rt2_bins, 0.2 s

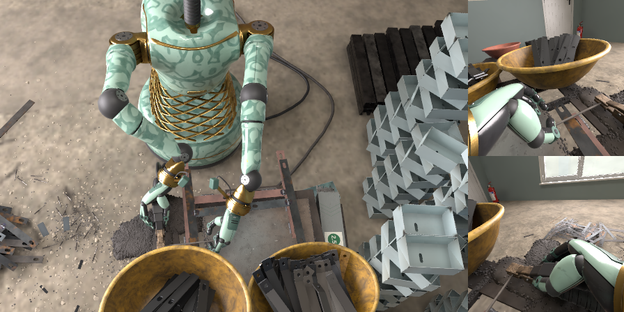R 512 -155 29, 73 7 -68, -2 -99 -13, 16, tips 14 24 103, 17 50 104, 3 55 105. L 579 -30 37, -3 -59 -81, -100 4 0, 9, tips 14 -24 90, 15 -54 92, 5 -37 62. Camera 957 -97 1184, -47 13 -87, 17 98 6

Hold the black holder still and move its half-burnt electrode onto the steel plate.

0 127 130 128 126 135 128 211 127 113 133 128 138 131 128 134 130 128 128 128 128 128 128 228 128 128 128 128 128 128 128 128 128
